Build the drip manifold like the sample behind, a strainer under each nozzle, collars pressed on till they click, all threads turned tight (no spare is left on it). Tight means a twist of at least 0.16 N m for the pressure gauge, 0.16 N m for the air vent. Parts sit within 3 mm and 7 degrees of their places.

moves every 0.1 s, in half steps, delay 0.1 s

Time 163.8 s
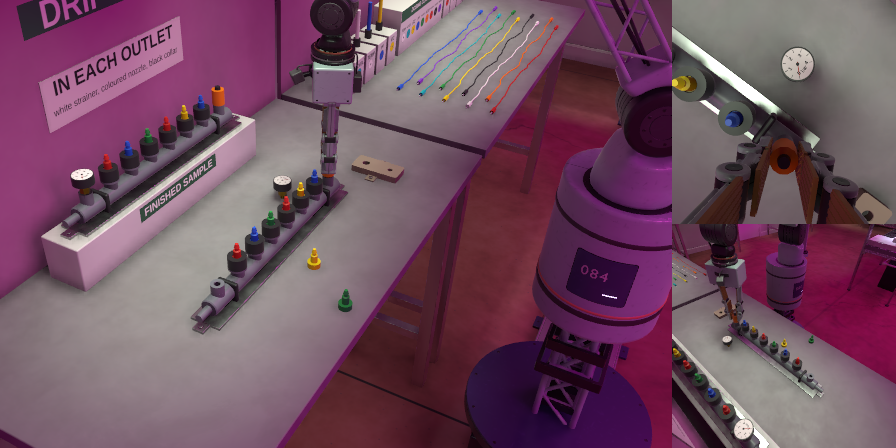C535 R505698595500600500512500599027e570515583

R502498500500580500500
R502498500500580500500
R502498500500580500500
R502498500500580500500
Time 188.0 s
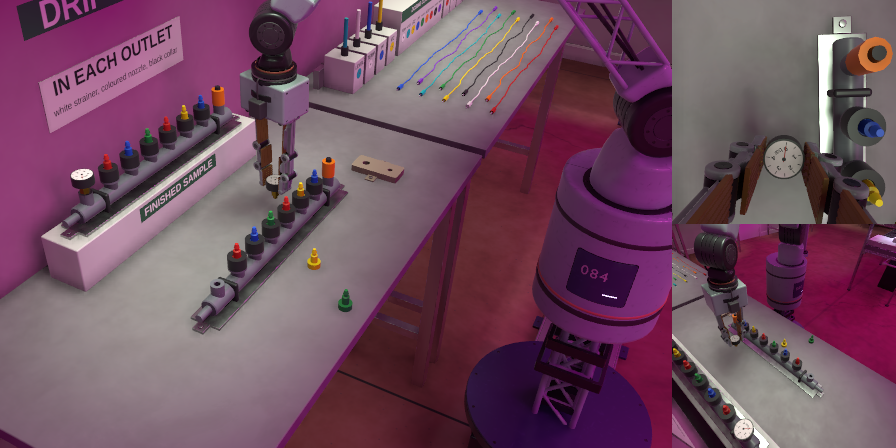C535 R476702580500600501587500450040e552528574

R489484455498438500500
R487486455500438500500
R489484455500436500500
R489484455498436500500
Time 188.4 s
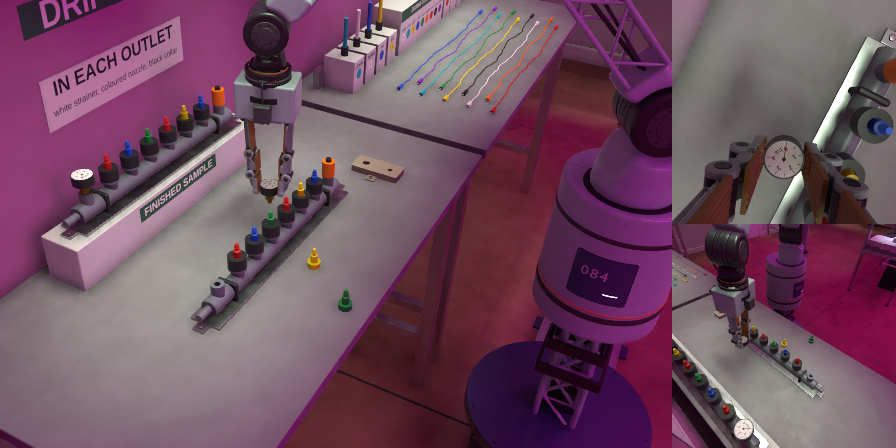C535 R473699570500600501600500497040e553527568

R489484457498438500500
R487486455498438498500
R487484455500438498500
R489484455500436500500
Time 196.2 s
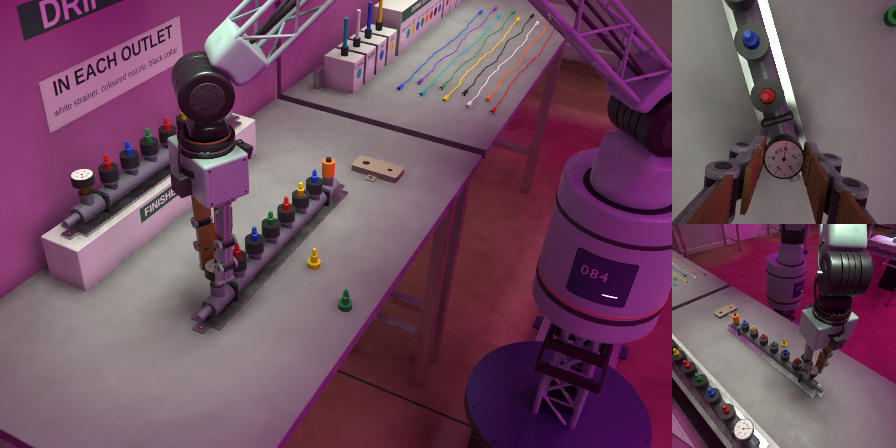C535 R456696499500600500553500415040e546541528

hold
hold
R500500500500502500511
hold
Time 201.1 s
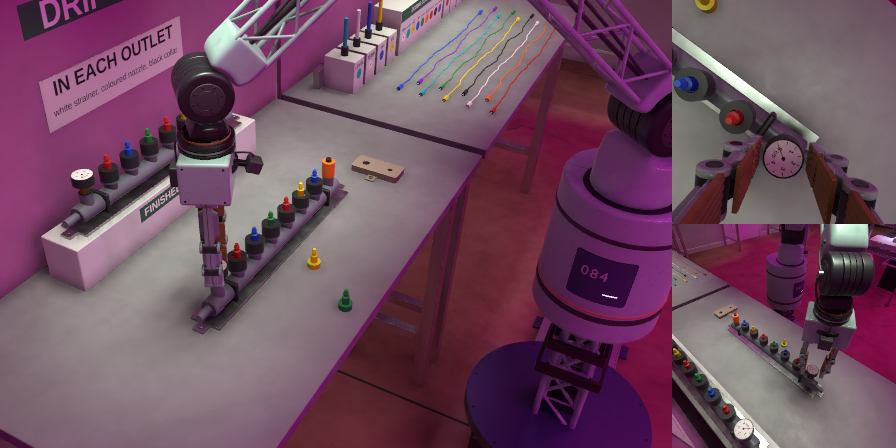C535 R456696499500600500509500400051e546541528

hold
R500500502500500500480
hold
hold
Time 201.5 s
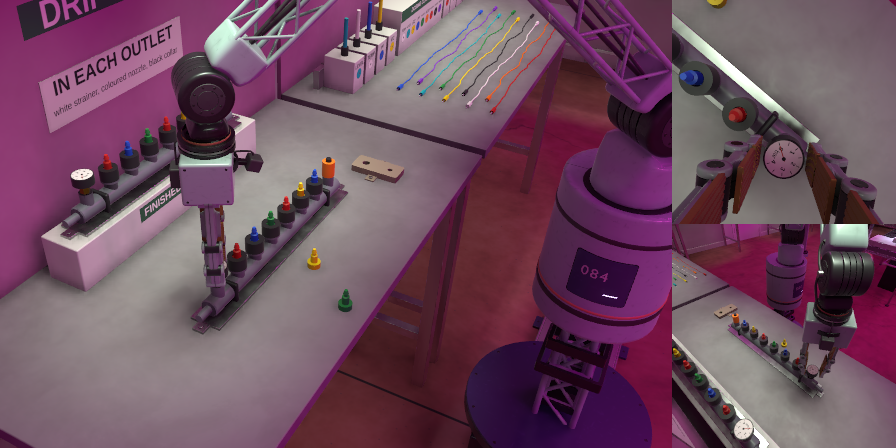C535 R456696499500600500509500400041e546541528

hold
hold
hold
R500500500500520500500
R500500500500552500500
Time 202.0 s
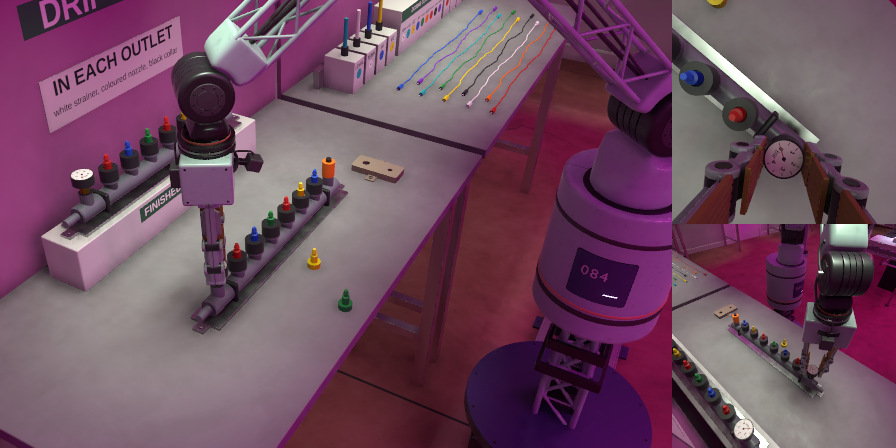C535 R456696499500600500507500400040e546541528

R500500500500574500500
R500500500500580500500
R500500500500580500500
R500500500500578500500
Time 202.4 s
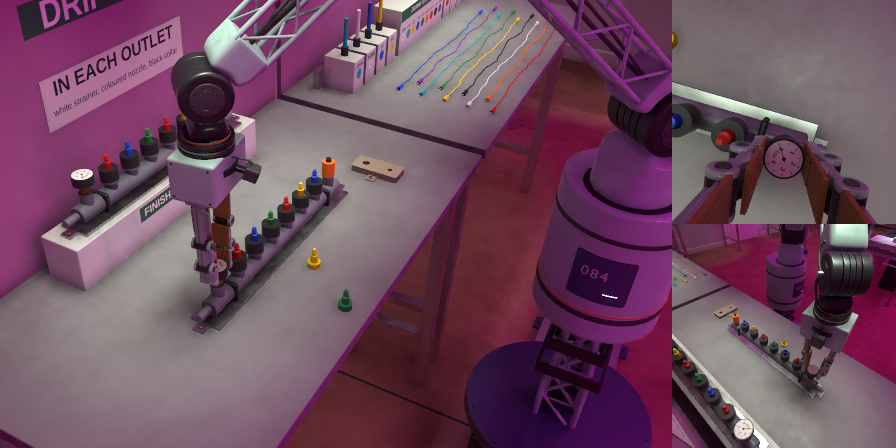C535 R456696499500600500453500412040e546541528

R500500500500580500500
R500500500500580500500
R500500500500580500500
R500500500500580500500
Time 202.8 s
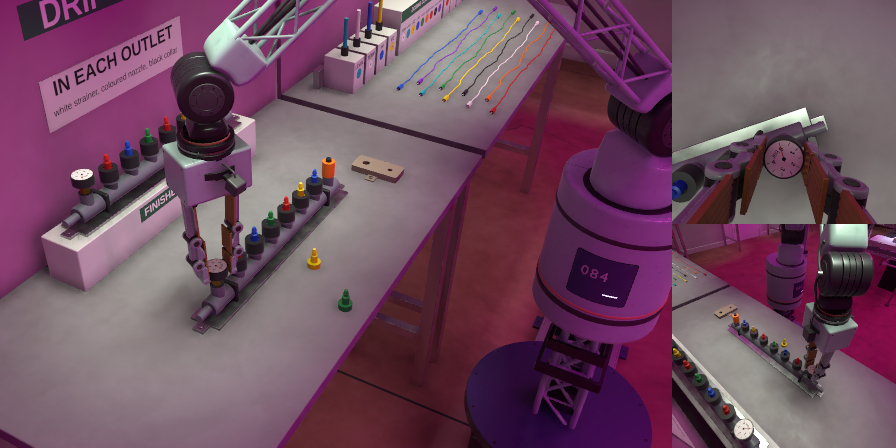C535 R456696499500600500411500455040e546541528

R500500500500580500500
R500500500500580500500
R500500500500578500500
R500500500500580500500
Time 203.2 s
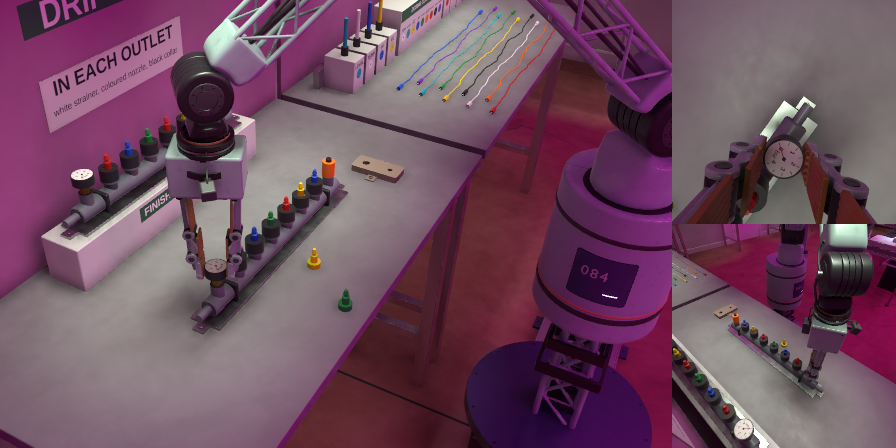C535 R456696499500600500401500515040e546541528

R500500500500580500500
R500500500500580500500
R500500500500580500500
R500500500500580500500
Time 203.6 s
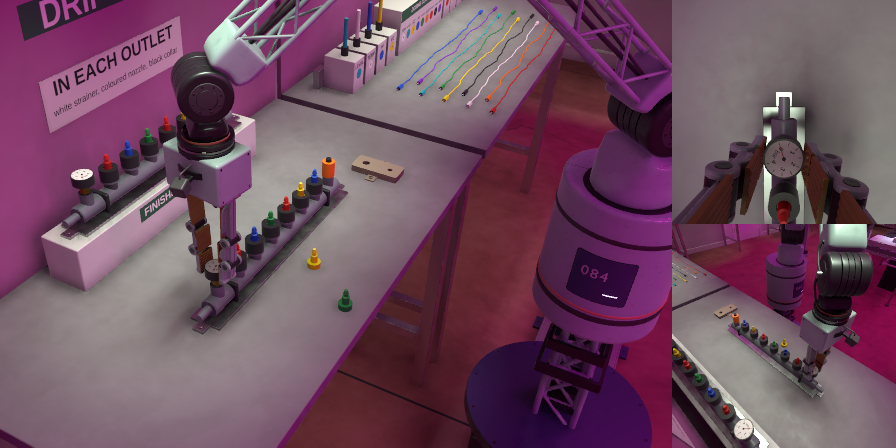C535 R456696499500600500428500570040e546541528

R500500500500580500500
R500500500502580500500
R500500500502580500500
R500500500500580500500
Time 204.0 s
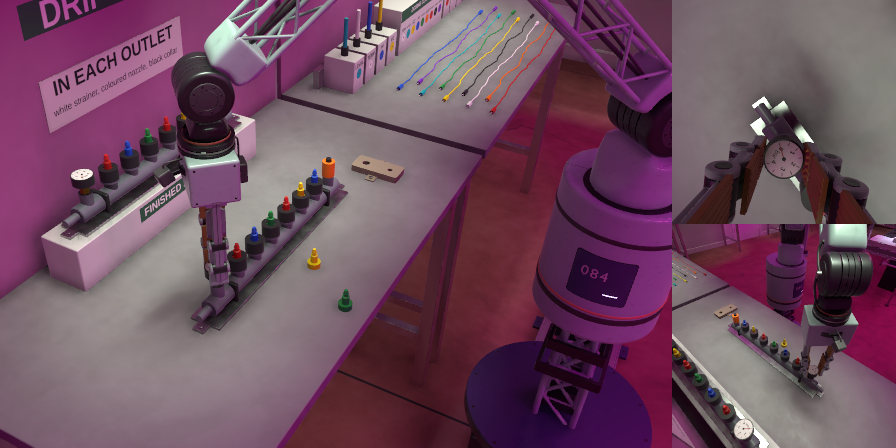C535 R456696499500600500482500598040e546541528

R500500500500580500500
R500500500502578500500
R500500500500580500500
R500500500500580500500
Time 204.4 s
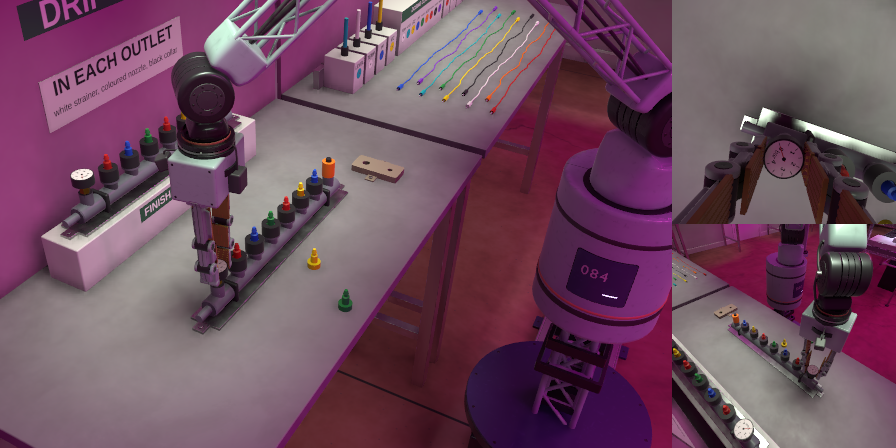C535 R456697499500600500542500591040e546541528

R500498500502580500500
R500498500500580500500
R500498500500580500500
R500498500500580500500
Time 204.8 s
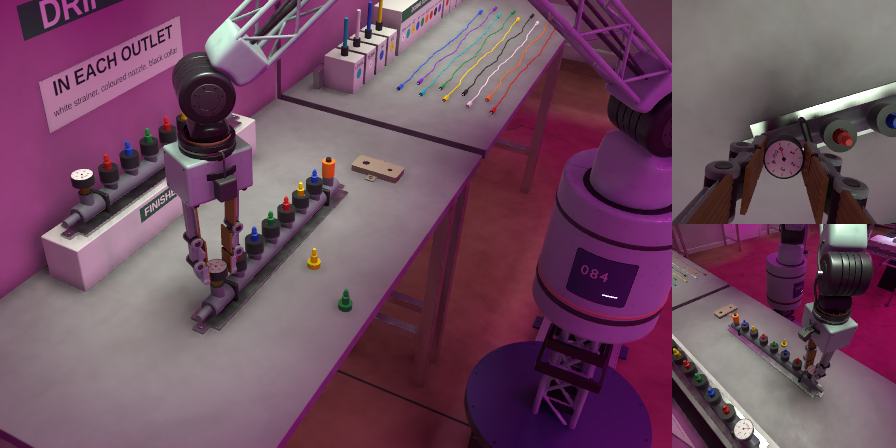C535 R456697499500600500587500549040e546541528

R500498500500580500500
R500498500500580500500
R500498500500580500500
R500498500500580500500
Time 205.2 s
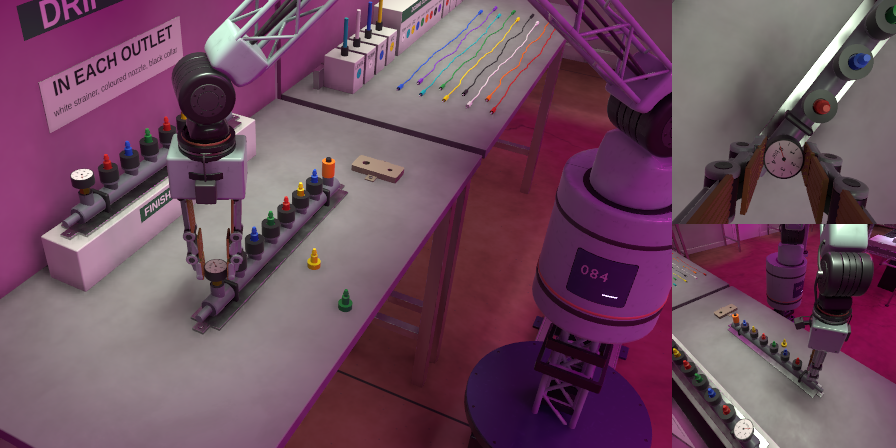C535 R456697499500600500599500489040e546541528

R500498500500580500500
R500498500500578500500
R500498500500580500500
R500498500500580500500
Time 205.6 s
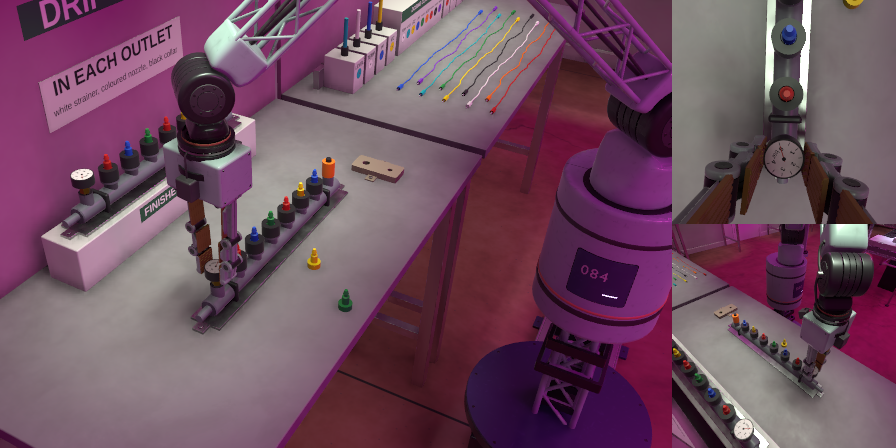C535 R456697499500600500575500433040e546541528

R500498500500554500500
R500498500500522500500
hold
hold
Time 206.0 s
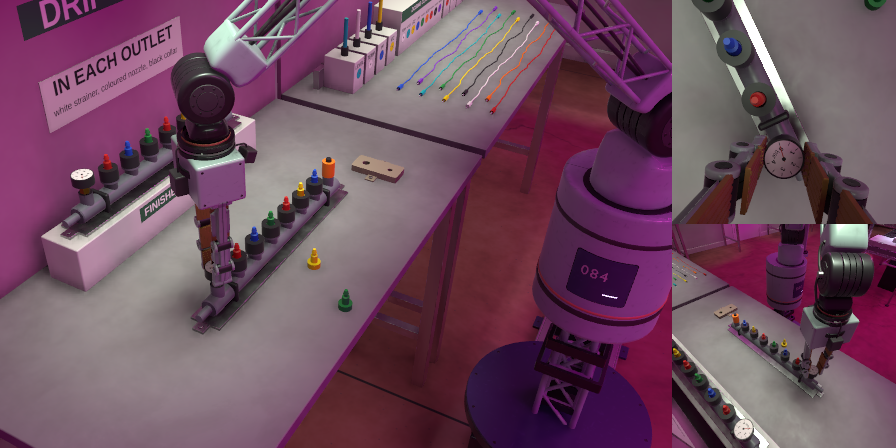C535 R456697499500600500549500413040e546541528

hold
hold
R500496500
hold
hold
R500496500500500500511
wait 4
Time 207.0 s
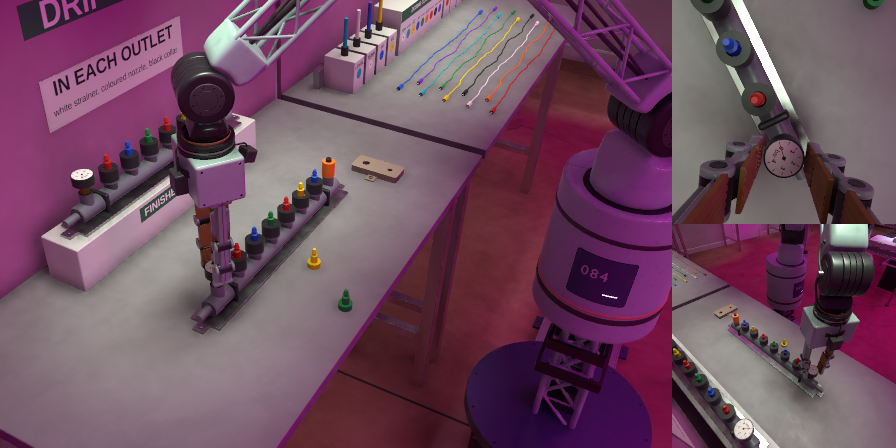C535 R456696499500600500549500413052e546541528

hold
R500500500500488500500
R500500500500458500500
R500500500500432500500
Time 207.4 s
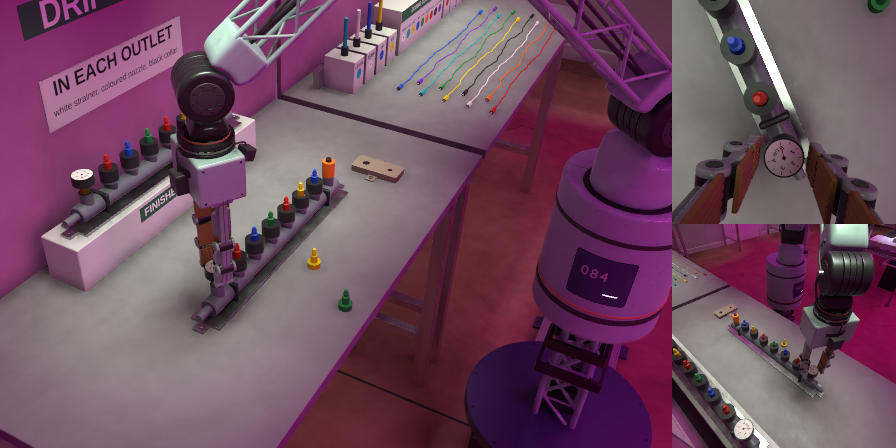C535 R456696499500600500561500421051e546541528

R500500500500422500500
R500500500500420500500
R500500500500420500500
R500500500500420500500
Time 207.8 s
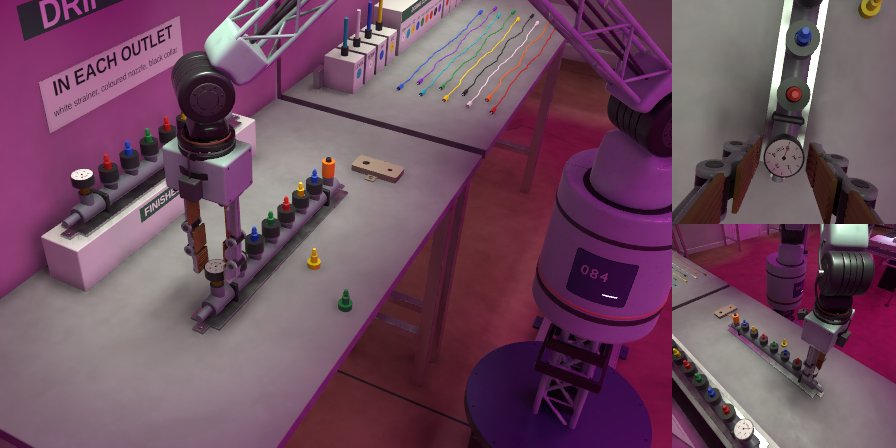C535 R456696499500600500595500470051e546541528

R500500500500420500500
R500500500500420500500
R500500500500420500500
R500500500500420498500
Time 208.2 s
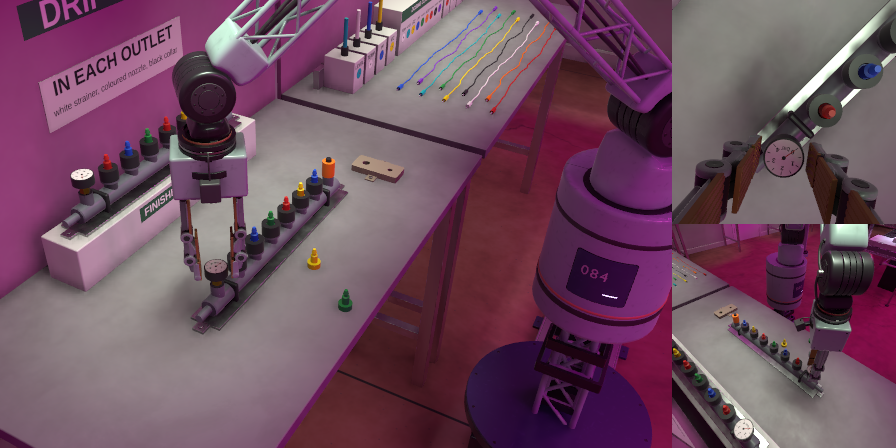C535 R456696499500600500595500532051e546541528

R500500500500420498500
R500500500500422500500
R500500500500422500500
R500500500500420500500
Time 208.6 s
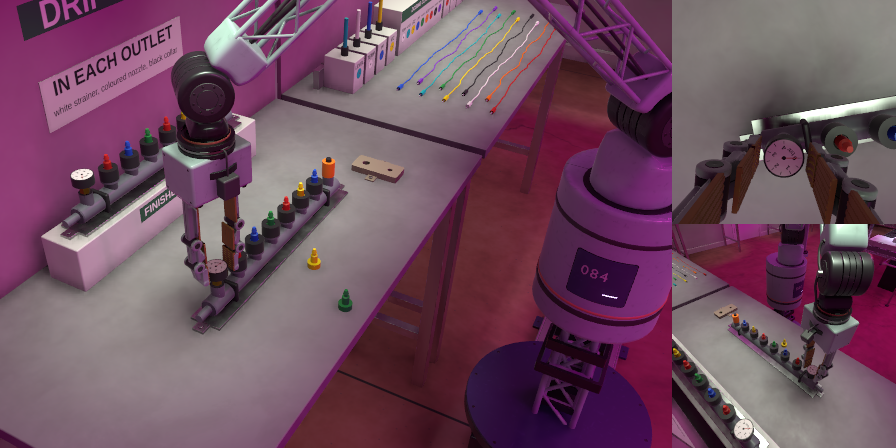C535 R456696499500600500559500581051e546541528

R500502500500420500500
R500500500500420500500
R500500500500420500500
R500500500500422500500
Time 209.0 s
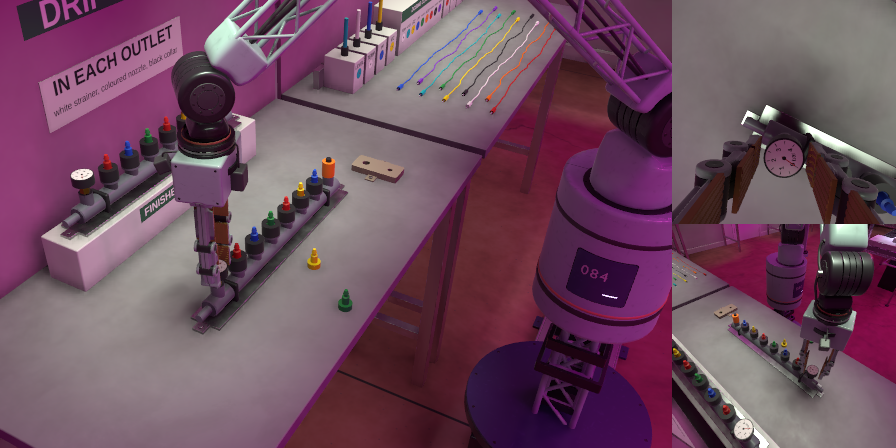C535 R456696499500600500508500600051e546541528

R500498500500422500500
R500500500500420500500
R500500500500420500500
R500500500500420500500
